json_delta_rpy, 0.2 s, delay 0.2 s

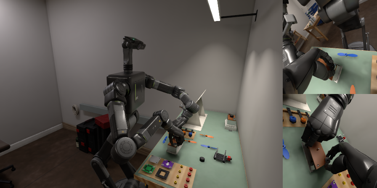R 348 -90 926, 0 1 -100, 89 45 1, 20, tips 15 27 125, 24 62 126, 6 61 125, -10 41 66, -22 39 59. L 331 19 928, -1 0 -100, 79 61 0, 21, tips 14 -27 125, 23 -63 126, 6 -61 126, -10 -43 56, -22 -42 51. Base. Camera 437 -945 1463, -34 91 -25, 94 35 0

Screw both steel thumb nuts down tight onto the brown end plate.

{"right": {"position": {"x": -0.1, "y": 0.3, "z": 0.1}, "grip": 0.16, "thumb": {"thumb_x": 0.5, "thumb_y": 3.2, "thumb_z": -0.8}, "index": {"index_x": 0.2, "index_y": -1.5, "index_z": -0.9}, "middle": {"middle_x": 0.0, "middle_y": -1.5, "middle_z": 0.0}}, "left": {"position": {"x": -0.1, "y": 0.5, "z": -0.5}, "rotation": {"roll": -0.3, "pitch": -0.1, "yaw": 17.3}, "grip": 0.30, "thumb": {"thumb_x": 0.3, "thumb_y": 0.9, "thumb_z": -0.2}, "index": {"index_x": 0.0, "index_y": -1.0, "index_z": -0.1}, "middle": {"middle_x": 0.0, "middle_y": -1.9, "middle_z": -0.1}, "ring": {"ring_x": 0.1, "ring_y": 1.4, "ring_z": 4.0}, "little": {"little_x": 0.3, "little_y": 1.1, "little_z": 3.3}}}
